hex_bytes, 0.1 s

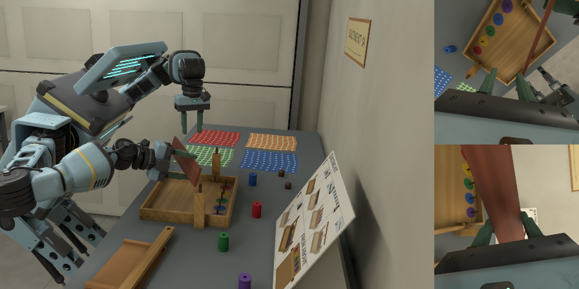R -71 467 1166, 90 28 32, 27 -96 9, 59. L -74 399 1333, 0 100 1, -94 1 -35, 41. Base. Camera 662, 1 32 95, 100 -3 0

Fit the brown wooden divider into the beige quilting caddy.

89F82587E75985C7EF9748207FE7F87F0816792A09800800800
